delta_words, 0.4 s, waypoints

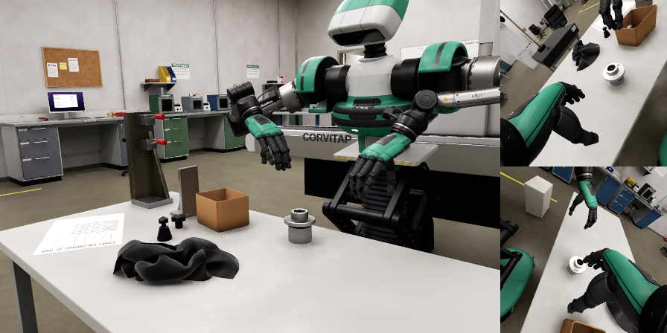R 62 175 1049, 11 99 7, 52 0 -85, 90, tips 15 -6 125, 21 99 126, 4 100 126, -13 100 122, -27 98 106. L 278 219 872, -4 100 4, 96 3 29, 80, tips 15 1 124, 21 -94 126, 4 -94 125, -12 -95 121, -28 -95 107. Camera 365, -1 17 98, 100 3 0

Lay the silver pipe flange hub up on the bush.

done
